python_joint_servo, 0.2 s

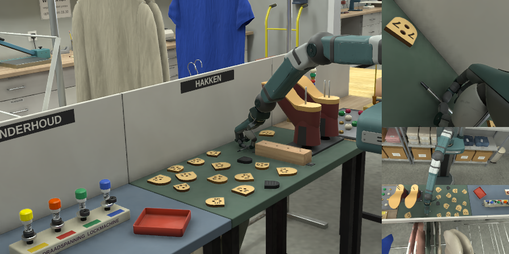R joints 20 84 50 9 -16, 759 -243 797, -2 -17 -98, 99 -11 0, 0, tips 18 35 106, 19 53 107, 7 44 65. Torso joints 738. Base. Camera -359 1305 1440, 64 -71 -28, -75 -66 -4
arm.servo_j([0.341, 1.463, 0.865, 0.150, -0.286])
arm.gripper.move(0.000)
arm.move_thumb(0.018, 0.035, 0.106)
arm.move_index(0.019, 0.053, 0.107)
arm.move_middle(0.007, 0.044, 0.065)
torso.move(0.738)
base.move(0.000, 0.000, 0.000)

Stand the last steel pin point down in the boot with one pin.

arm.servo_j([0.341, 1.452, 0.877, 0.148, -0.286])
arm.move_thumb(0.018, 0.038, 0.105)
arm.move_index(0.020, 0.050, 0.106)
